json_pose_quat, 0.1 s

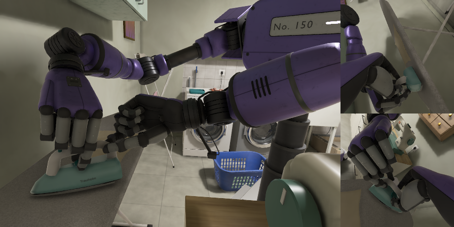R 898 -298 856, 18 1 -98, 10 99 3, 10, tips 26 56 217, 27 109 218, 11 76 121, -17 72 107, -37 70 98. L 815 -280 874, 92 -22 -33, 23 97 -1, 6, tips 19 -58 217, 29 -102 218, 11 -79 110, -18 -75 98, -39 -73 89. Camera 1043 200 1132, -67 -68 -29, -72 69 4
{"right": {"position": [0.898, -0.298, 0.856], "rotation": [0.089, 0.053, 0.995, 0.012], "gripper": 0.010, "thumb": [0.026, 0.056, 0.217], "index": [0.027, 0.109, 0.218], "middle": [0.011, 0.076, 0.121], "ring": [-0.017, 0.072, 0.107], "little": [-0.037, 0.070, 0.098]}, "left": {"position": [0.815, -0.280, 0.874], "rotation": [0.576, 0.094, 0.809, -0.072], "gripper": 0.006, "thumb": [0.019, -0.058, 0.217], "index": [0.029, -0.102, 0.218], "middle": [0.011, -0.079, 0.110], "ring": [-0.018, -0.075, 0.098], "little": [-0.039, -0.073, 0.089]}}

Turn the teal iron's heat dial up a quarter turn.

{"right": {"position": [0.898, -0.298, 0.855], "rotation": [0.088, 0.052, 0.995, 0.011], "gripper": 0.012, "thumb": [0.025, 0.055, 0.217], "index": [0.027, 0.111, 0.218], "middle": [0.010, 0.076, 0.121], "little": [-0.036, 0.069, 0.098]}, "left": {"position": [0.815, -0.282, 0.873], "rotation": [0.575, 0.100, 0.809, -0.072], "gripper": 0.005, "thumb": [0.020, -0.057, 0.217], "index": [0.030, -0.103, 0.218], "middle": [0.011, -0.078, 0.110], "ring": [-0.018, -0.076, 0.097], "little": [-0.039, -0.073, 0.090]}}
